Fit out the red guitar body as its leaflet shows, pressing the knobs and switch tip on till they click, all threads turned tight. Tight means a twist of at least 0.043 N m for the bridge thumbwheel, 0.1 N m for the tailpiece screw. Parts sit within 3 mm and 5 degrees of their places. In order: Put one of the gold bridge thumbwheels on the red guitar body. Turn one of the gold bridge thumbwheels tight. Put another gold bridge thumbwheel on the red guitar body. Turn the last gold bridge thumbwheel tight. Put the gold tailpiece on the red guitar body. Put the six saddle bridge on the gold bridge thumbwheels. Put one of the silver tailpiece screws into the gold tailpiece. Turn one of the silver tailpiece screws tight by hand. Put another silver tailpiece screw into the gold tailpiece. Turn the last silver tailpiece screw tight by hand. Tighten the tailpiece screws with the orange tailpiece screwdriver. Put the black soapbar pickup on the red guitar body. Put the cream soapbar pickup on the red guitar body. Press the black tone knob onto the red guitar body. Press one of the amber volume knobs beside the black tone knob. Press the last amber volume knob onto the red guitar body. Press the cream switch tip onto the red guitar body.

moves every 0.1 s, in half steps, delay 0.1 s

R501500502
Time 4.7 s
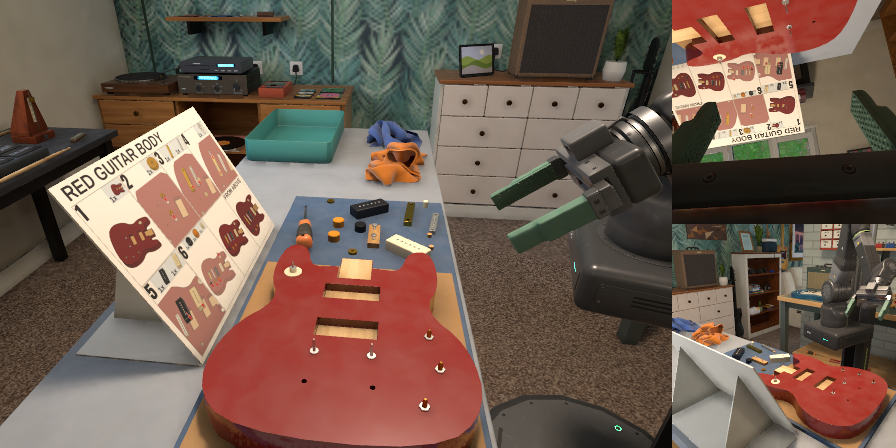C528 R545556357420560508482490402110e621447395

R501498502
hold
Re508508510
Re512514515
Re515516518
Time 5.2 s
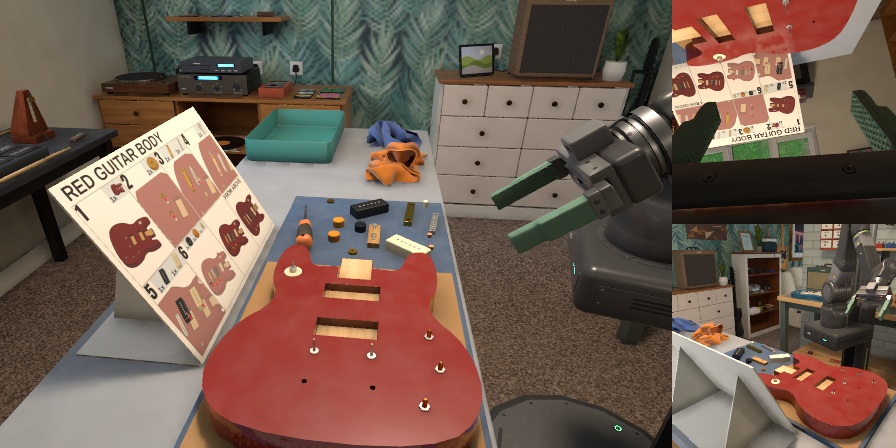C528 R545556357420560508482491402110e622448396

Re516518522
Re519522523
Re519526525
Re520530527
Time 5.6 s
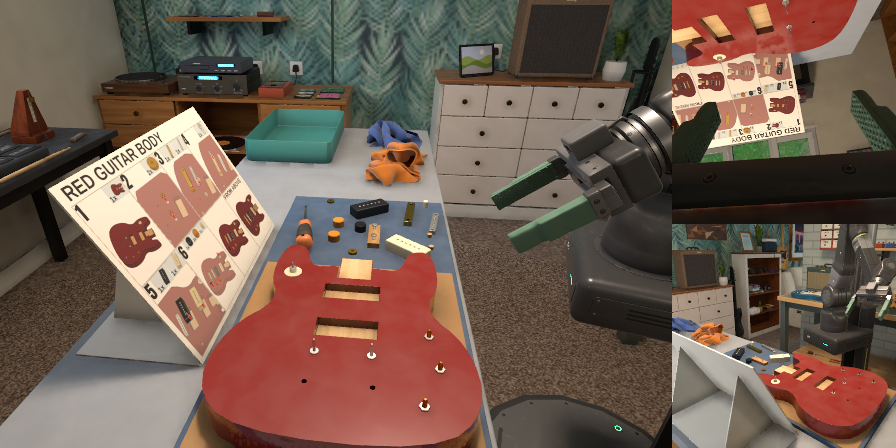C528 R545555356420560508483491402110e625452400

R499496503e521532529
Re521534529
Re518536527
Re518538526
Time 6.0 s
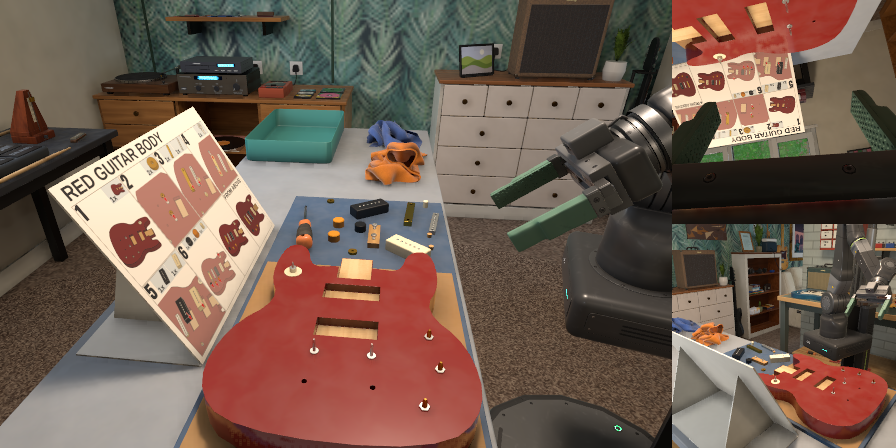C528 R545555357420560508483491402110e630459406

R501500502e518538526
Re515538524
Re515538524
Re514540523
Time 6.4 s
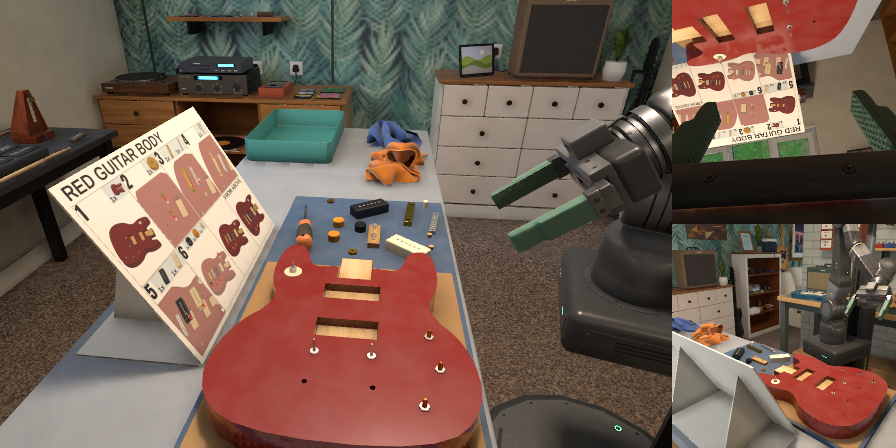C528 R545555357420560508483491402110e634467412

Re512540523
Re512540521
Re511540519
Re510540518
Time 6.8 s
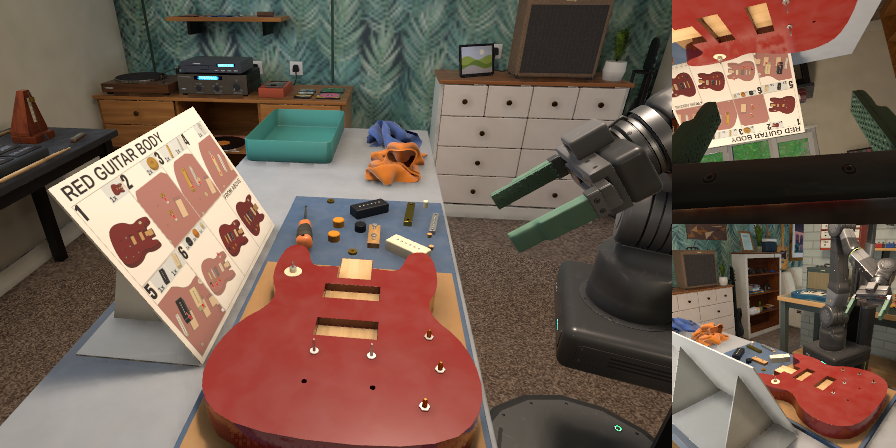C528 R545555357420560508483491402110e636476417

Re507534514
Re506526511
Re505520507
R498502501
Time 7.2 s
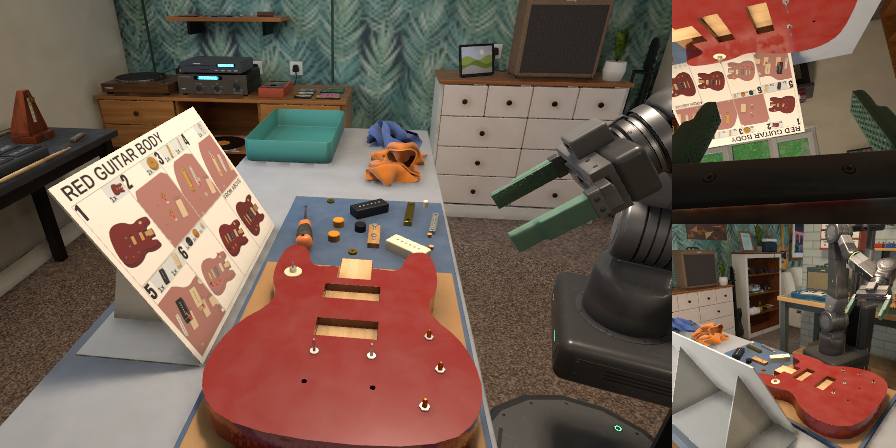C528 R545555357420560508482491402110e638483420

Re501510502
hold
hold
R501500502
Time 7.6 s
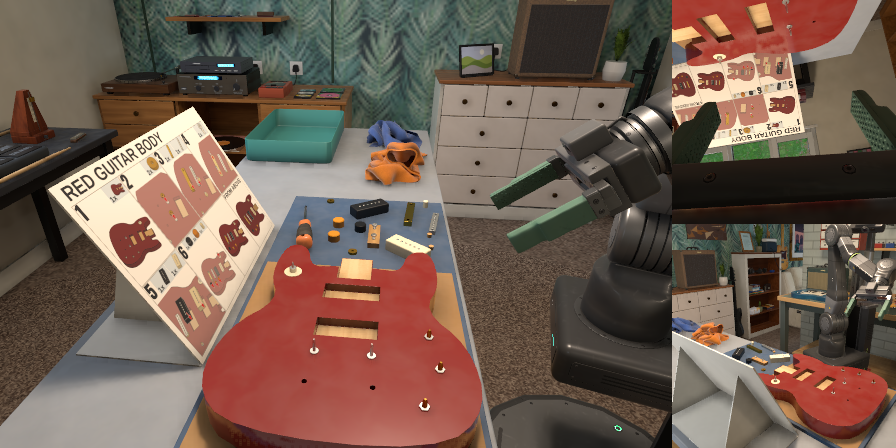C528 R545555357420560508482491402110e639486421

hold
hold
R499502503500502500497
R491506516497510497500
R481512530491520493491
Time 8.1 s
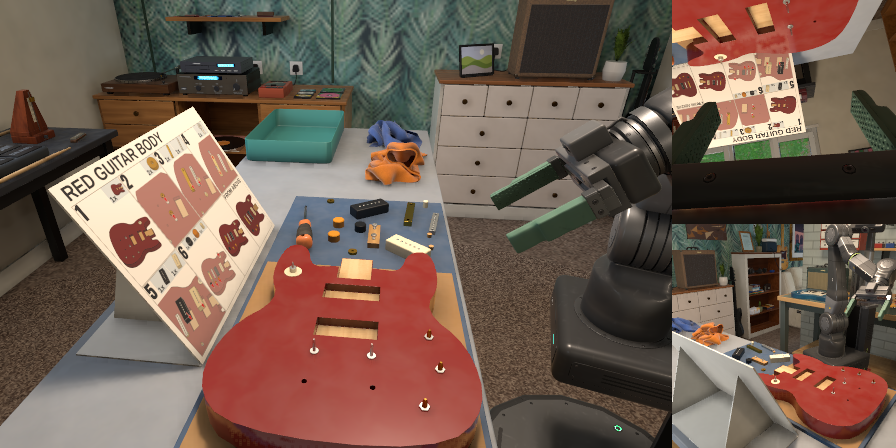C528 R545556357421560510481490402110e638486421

R469522551485536486500
R459530570479550482491
R452536585474560480500
R449540595469568479490
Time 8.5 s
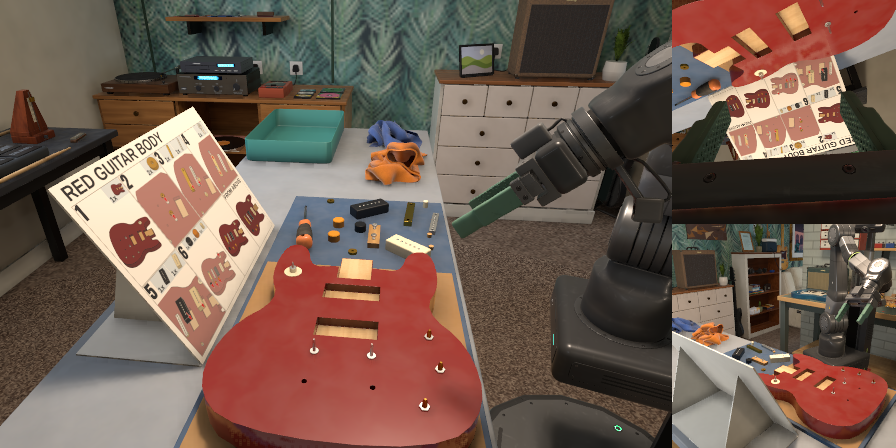C528 R537561369433571523451482415092e636486417

R450544598468572482500
R453546600468572482489
R455546601469572484500
R457546600469572485488
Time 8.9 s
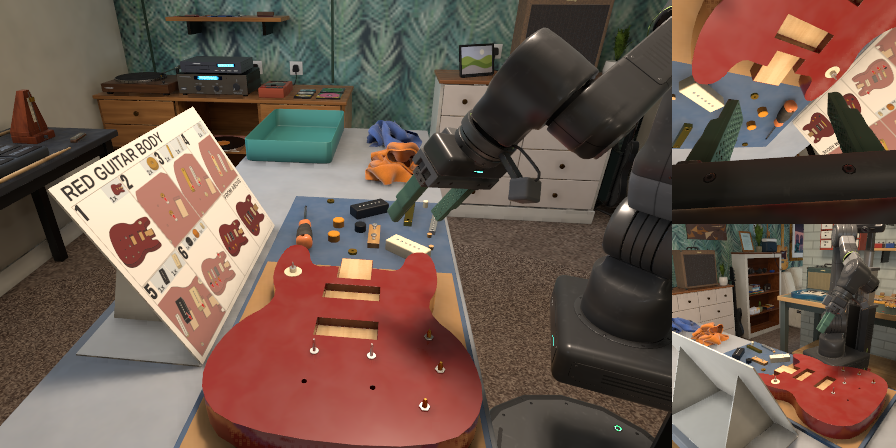C528 R526571390461586532413476457071e627486410

R460548597468572488500
R462550596469572490485
R464552596469570492500
R466556595471568491488
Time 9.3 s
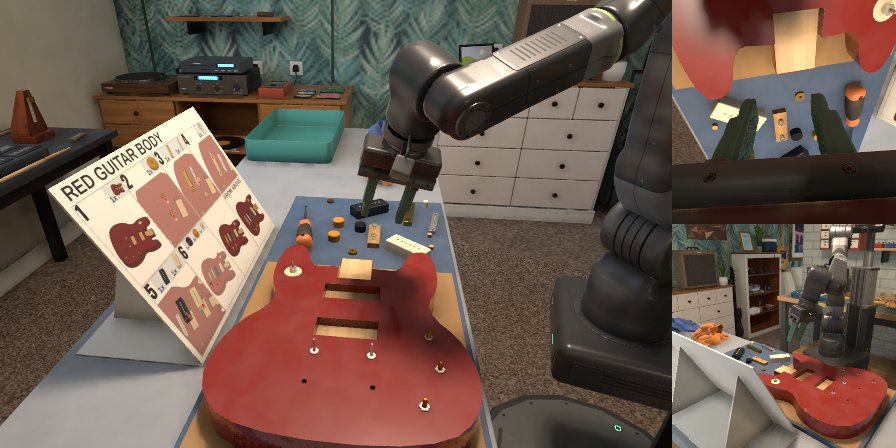C528 R517582412485596525403481515044e612489408

R469560592472566493500
R469562585473562495500
R476562570477550495500
R483560555482538498500
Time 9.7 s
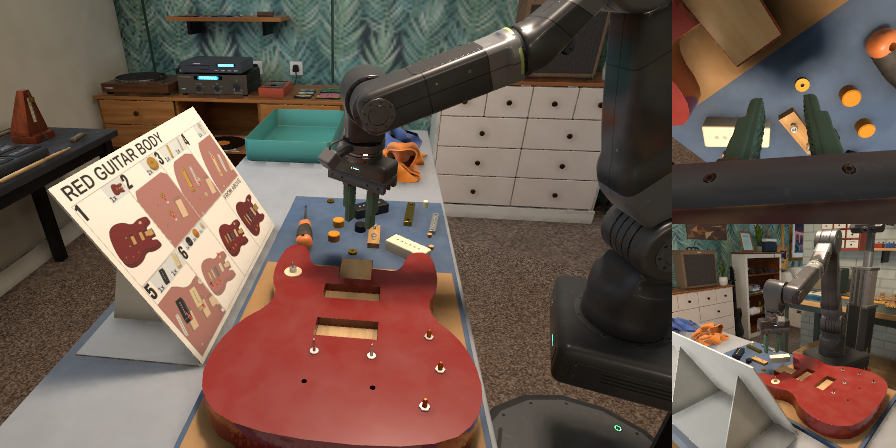C528 R510596431499600507421495561032e594494414

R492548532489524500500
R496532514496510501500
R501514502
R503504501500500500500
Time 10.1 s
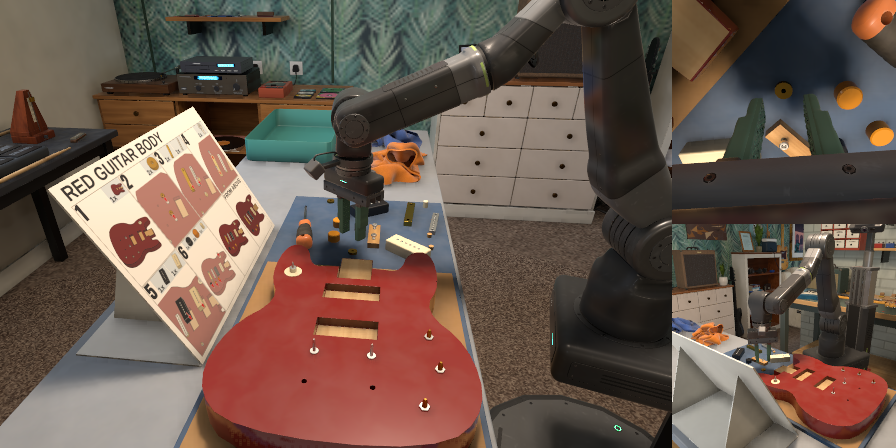C528 R508605437500600500431500572032e585499418

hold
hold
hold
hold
